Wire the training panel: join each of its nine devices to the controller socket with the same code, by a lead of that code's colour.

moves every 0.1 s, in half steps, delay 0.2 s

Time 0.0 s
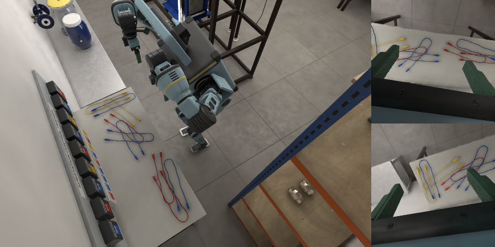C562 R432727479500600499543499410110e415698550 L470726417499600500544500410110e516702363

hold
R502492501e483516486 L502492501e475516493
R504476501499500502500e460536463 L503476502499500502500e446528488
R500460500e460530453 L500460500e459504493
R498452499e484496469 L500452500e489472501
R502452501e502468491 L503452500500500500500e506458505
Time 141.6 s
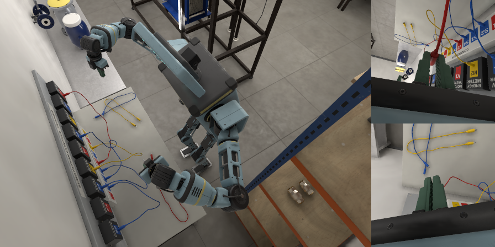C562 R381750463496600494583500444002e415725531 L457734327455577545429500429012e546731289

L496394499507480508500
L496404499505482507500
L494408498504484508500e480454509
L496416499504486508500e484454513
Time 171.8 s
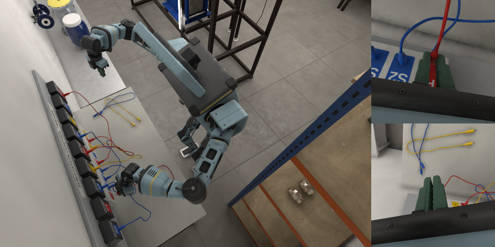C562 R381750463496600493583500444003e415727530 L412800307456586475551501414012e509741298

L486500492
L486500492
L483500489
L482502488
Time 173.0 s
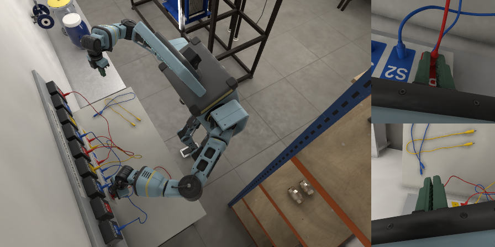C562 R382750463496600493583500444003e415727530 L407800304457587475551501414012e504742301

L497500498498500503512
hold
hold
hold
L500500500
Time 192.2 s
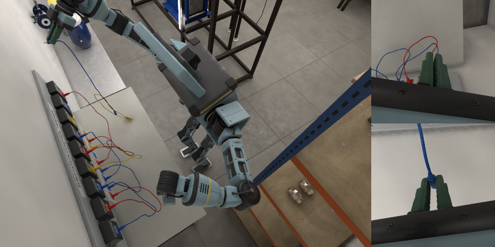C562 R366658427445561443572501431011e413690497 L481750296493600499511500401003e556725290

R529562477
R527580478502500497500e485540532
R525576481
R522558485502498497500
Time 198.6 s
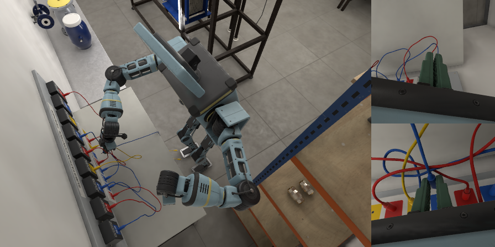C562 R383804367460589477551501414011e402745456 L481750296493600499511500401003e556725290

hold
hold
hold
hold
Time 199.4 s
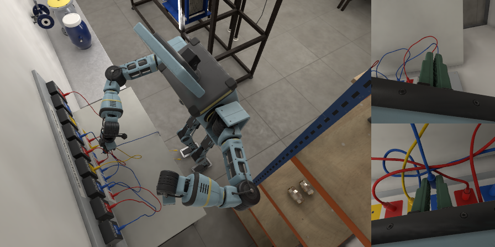C562 R383804367460589477551501414011e402745456 L481750296493600499511500401003e556725290

R500486500
R503466502
R508436503e495462506
R509410505e495448506
R511384506e497438508
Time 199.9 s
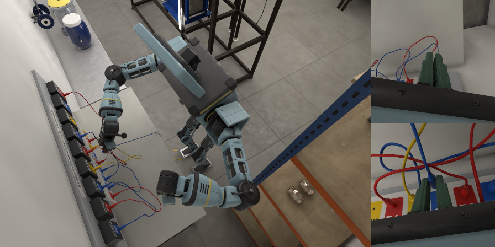C562 R383800367460589477551501414011e402743457 L481750296493600499511500401003e556725290

R512372507e501434506
R511364506e504432501
R508366509499502502500e506432505
R503370522495502506500e504436521
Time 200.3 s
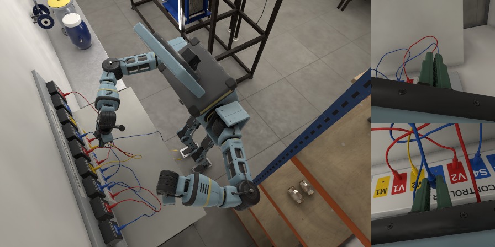C562 R385777368460589477551501414011e401731459 L481750296493600499511500401003e556725290

R495372539491500511500e500442541
R487382561492500514500e497452564
R485390580492500514500e497458577
R487398587493500512500e501462585 Le500494500
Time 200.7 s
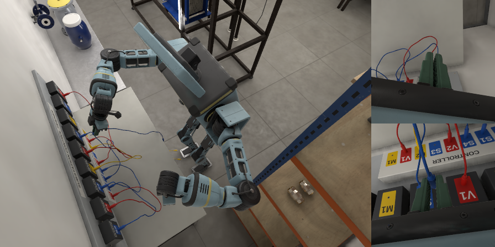C562 R386749373456586474551500414011e402717463 L481751296493600499511500401003e556725290

R486404588493500512500e504468582
R488410580493500512500e510470571
R488422570495500509500e510478561
R491430557495500509500e511480547
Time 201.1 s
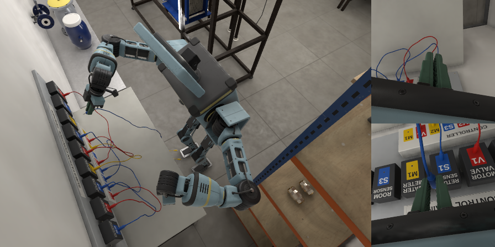C562 R383726391448580469551500414011e402709481 L481750296493600499511500401003e556724290

R492432545495502509500e513478536
R494442533497502508500
R495444522495500506500
R497450513495500506500
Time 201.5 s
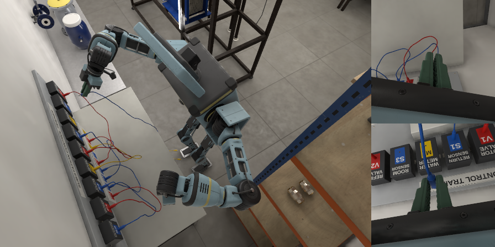C562 R381711404443575466551500414011e405704492 L481751296493600499511500401003e556724290

R497456508498500506500
R499460502498500506500
R498460499496500505500
R498464499496500505500
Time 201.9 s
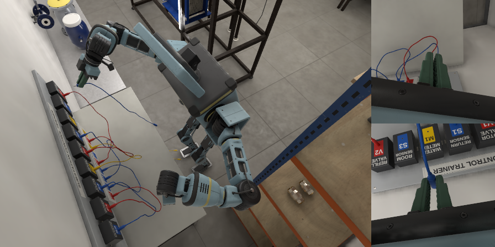C562 R381700407439571464551500414011e406701493 L481750296493600499511500401003e556724290

R498466499498500506500
R500468500
R500468500498500503500
R498472499498500503500e508484499
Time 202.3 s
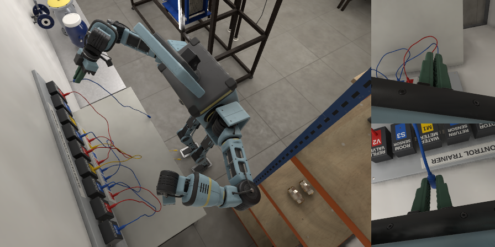C562 R380692407437568462551500414011e408698492 L481750296493600499511500401003e556724290

R498474499498500503500
R500474500498500503500
R500478500498500503500
R500480500499500504500
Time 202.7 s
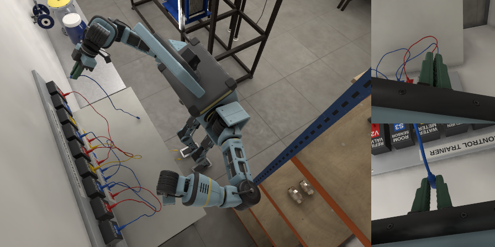C562 R380686407435566461551500414011e409695491 L481750296493600499511500401003e556724290

R500482500
R500484500499500502500
R500486500
R497486500499500502500
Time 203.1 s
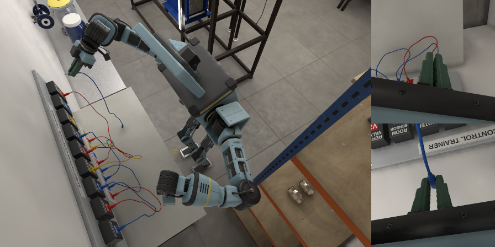C562 R380681407434564461551500414011e410693490 L481750296493600499511500401003e556724290

R497488500499500502500
R500490500499500502500
R501490498499500502500
R500492500
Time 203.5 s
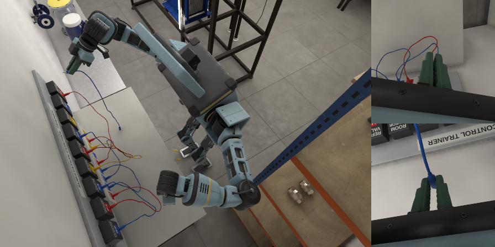C562 R380679407433563460551500414011e410692490 L481750296493600499511500401003e556724290

R500496500
hold
hold
R502504501
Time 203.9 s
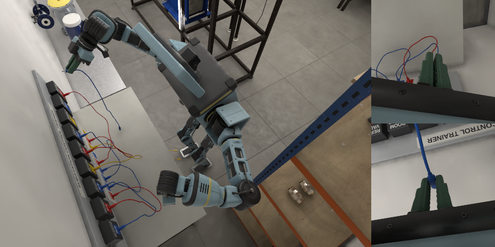C562 R380677407433562460551500414011e411692489 L481750296493600499511500401003e556724290

R503508500502500501500
R502510501
R500510500
R499510502
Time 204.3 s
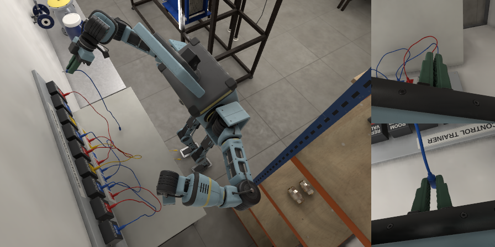C562 R380678407433562460551500414011e411692490 L481750296493600499511500401003e556724290

R500512500
R500516500
R500522500501500498500
R501544498
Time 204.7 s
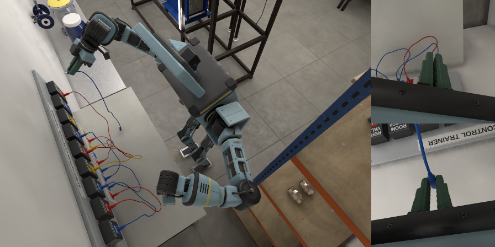C562 R380680407433562460551500414011e410693490 L481750296493600499511500401003e556724290

R502572494502500494500e488526516
R501602486505500491500e483536512
R501620476508500486500e480542497
R504628460511500483500e479542475
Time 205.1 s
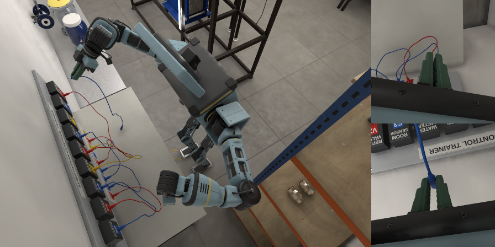C562 R381687407433563461551501414011e408697493 L481750296493600499511500401003e556724290

R507626447512498479500e481536457
R511614432513498477500
R515608420513500477500
R522598408512500479500
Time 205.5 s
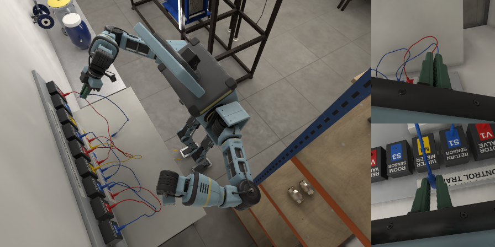C562 R381716399442574466551500414011e404706488 L481750296493600499511500401003e556724290

R524590402511500483500
R521596412510500485500e505532410
R516608428507500488500e505540430
R506620454503500492500e498554460
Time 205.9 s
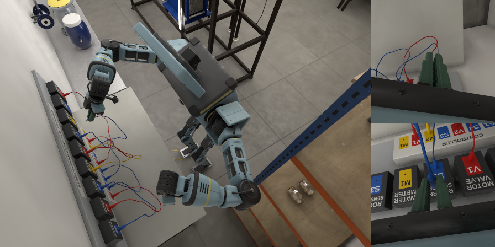C562 R385737380454585473551500414011e402713469 L481750296493600499511500401003e556724290

R499628476e492564484
R496634492e490568500
R500636500e492568504
R503628502e496564505
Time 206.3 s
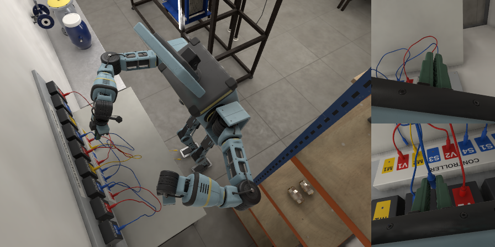C562 R387759369460588477551501414011e402723458 L481750296493600499511500401003e556724290

R506626505e499564502
R498608499e502556497
R488584493e506544492
R480546489
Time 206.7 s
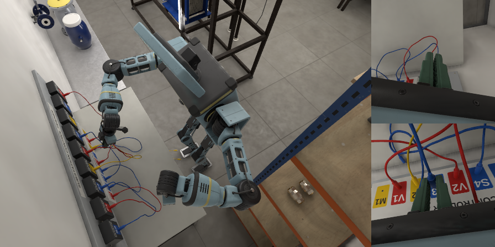C562 R387787369459588476551500414011e401737459 L481750296493600499511500401003e556724290

R479524488
R486506492
hold
L500500500
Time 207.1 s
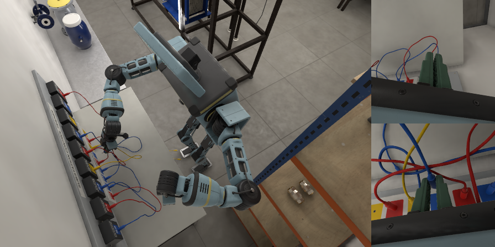C562 R384803367459588476551500414011e402744457 L481750296493600499511500401003e556724291

R500500500
hold
hold
hold
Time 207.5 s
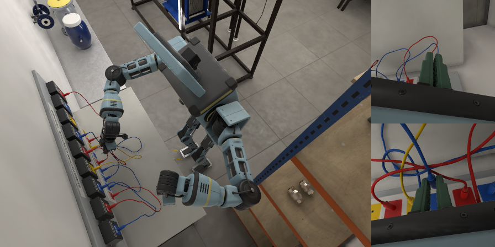C562 R383803366459588476551500414011e402744456 L481750296493600499511500401003e556724291

hold
hold
hold
hold
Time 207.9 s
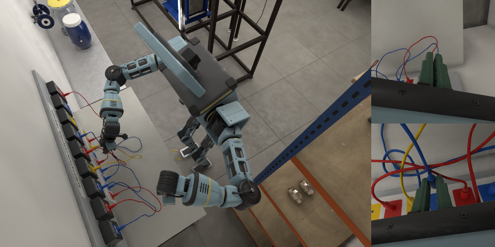C562 R383803366459588476551500414011e402744456 L481751296493600499511500401003e556724291

hold
hold
hold
hold
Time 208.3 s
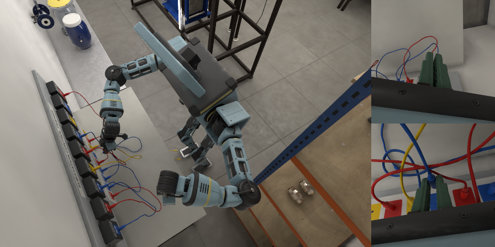C562 R383803366459588476551500414011e402744456 L481751296493600499511500401003e556724291

hold
hold
R492492497498500503500
R488486493496500505500
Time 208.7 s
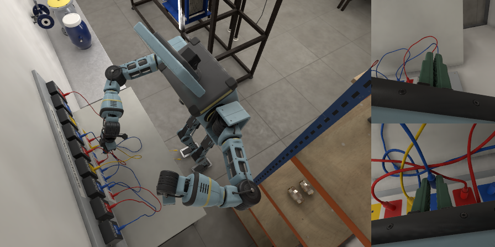C562 R383803366459588476551500414011e402744456 L481751296493600499511500401003e556724291

R483484489497500508500
R482488488497500508500
R480492489
R480496489
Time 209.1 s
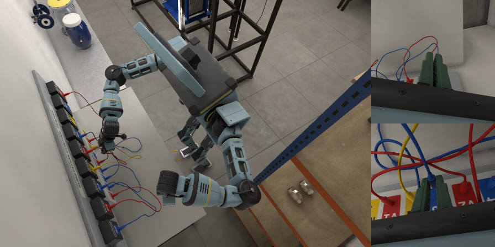C562 R381801365457586475551500414011e402744456 L481750296493600499511500401003e556724291

R485498490
R487500490
R486500492
R486500492
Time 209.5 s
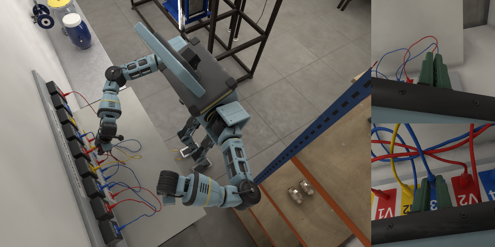C562 R377800363455585474551500414011e403743454 L481751296493600499511500401003e556724291

R485498490
R482498491
R480498489
R477498487
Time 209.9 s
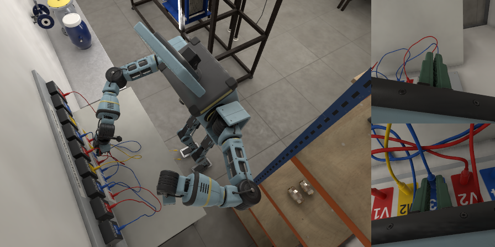C562 R375800361456586474551500414011e404744452 L481750296493600499511500401003e556724291

hold
hold
hold
R489498494
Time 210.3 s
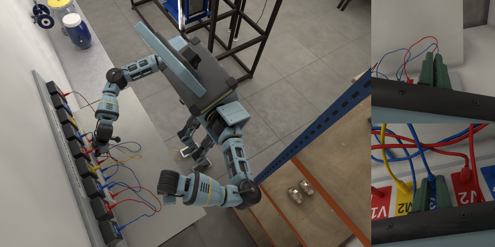C562 R374800361457587475551500414011e404744451 L481750296493600499511500401003e556724291

R494498498496500505512
R496498499
hold
R502502501
hold
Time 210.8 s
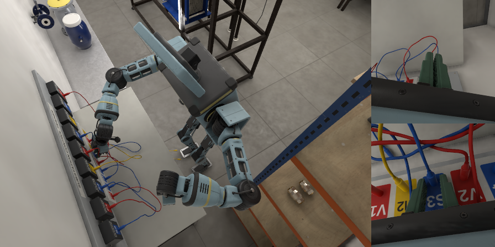C562 R373800360455586474551500414023e404744452 L481751296493600499511500401003e556724290

R503494502e496488502
R508484506
R517462511
R526442513
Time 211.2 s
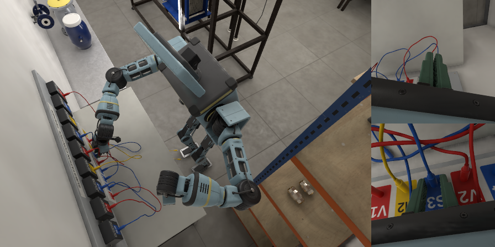C562 R374800361455585474551500414023e404743452 L481751296493600499511500401003e556724290

R535416517
R538394523e493442522
R534376522e497430520
R526370518e502430514
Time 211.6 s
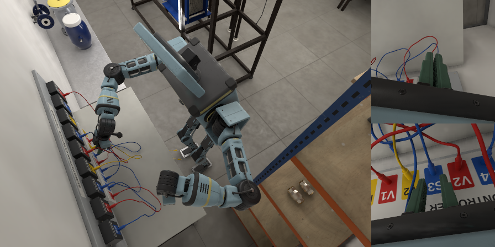C562 R379788364455585473551500414023e402737456 L481750296493600499511500401003e556724290

R524372514e506434505
R523382519500500500500e507440511
R535410536498500503500
R549442557496502505483
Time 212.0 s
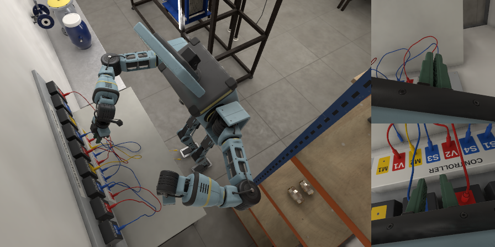C562 R385761368455585473551500414023e402723459 L481751296493600499511500401003e556724290

R561484581497504508500
R565514598495506509500e489498575
R559550608497508508500e487516584
R548578610496508505500e489536581
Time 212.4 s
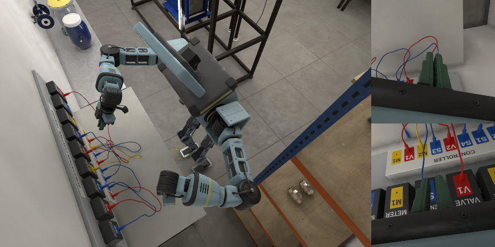C562 R395748379451583472550500413004e401716468 L481751296493600499511500401003e556724291

R530604603496508505500e491550582
R515618596498508503500
R504624585500508500500
R500628574501508498500
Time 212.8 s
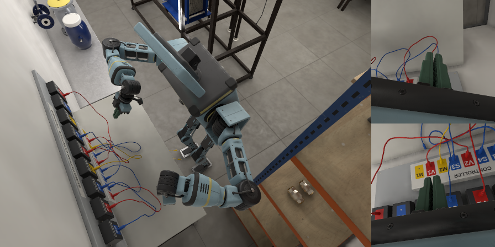C562 R405762402445579472545500411003e399722486 L481750296493600499511500401003e556724290

R502630565501508498500e511572554
R505626558500508500500e514566544
R510624549500506500500e515566530
R514620537500506500500e512566514
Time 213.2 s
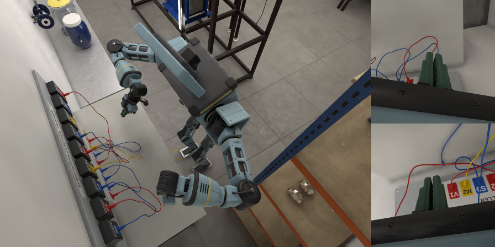C562 R406789418443579475540499408003e400738500 L481750296493600499511500401003e556724290

R507602513500506500500e508556493
R492580488e503542477
R462556455500502500500e497524459
R432540431e491512447
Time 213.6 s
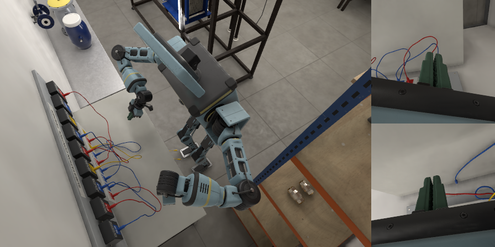C562 R408812426442578477536499407003e403752503 L481751296493600499511500401003e556724290

R412524412e489500437
R404522409e491500431
R400514408500500500500e495498429
R399514412500500500521e499502428
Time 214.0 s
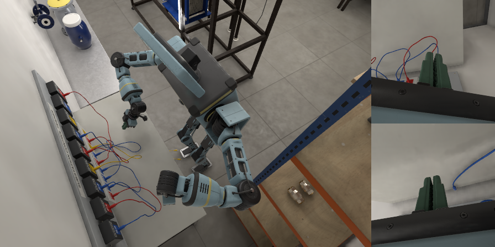C562 R397824415442578479534500406003e401755493 L481751296493600499511500401003e556724290

R409508425e501500437
R424506442e503502448
R447500461e503500464
R465500477
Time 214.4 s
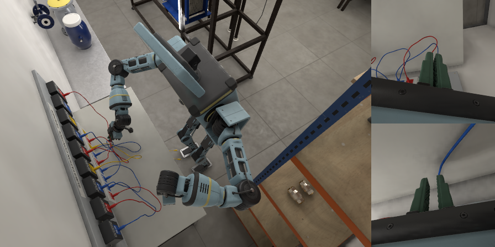C562 R374828394442579479534500406021e401755478 L481751296493600499511500401003e556724290

R483498489
hold
R500500500
hold
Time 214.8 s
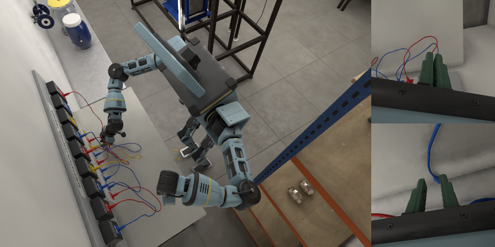C562 R366828389442578479534500406024e401756472 L481750296493600499511500401003e556724290

hold
R496508502501500498500
R490518503
R488530503502500497500
